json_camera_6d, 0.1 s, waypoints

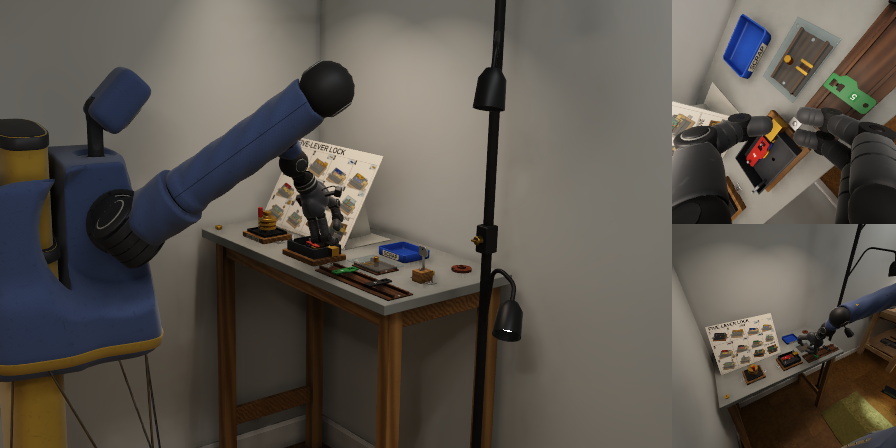R -1 29 2707, 42 72 56, -25 68 -69, 26, tips 0 -25 159, 15 24 160, -15 23 160. Base. Camera 1658, 1 -97 -25
{"arm": {"position": [-0.001, 0.029, 2.707], "rotation": [0.875, -0.144, -0.462, -0.250, 0.684, -0.686], "gripper": 0.026, "thumb": [0.000, -0.025, 0.159], "index": [0.015, 0.024, 0.160], "middle": [-0.015, 0.023, 0.160]}, "base": [0.000, 0.000, 0.000]}

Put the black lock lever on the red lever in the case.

{"arm": {"position": [0.048, 0.057, 2.625], "rotation": [0.899, -0.438, -0.010, 0.204, 0.440, -0.874], "gripper": 0.026, "thumb": [0.000, -0.025, 0.159], "index": [0.015, 0.024, 0.161], "middle": [-0.015, 0.023, 0.160]}, "base": [0.000, 0.000, -0.002]}
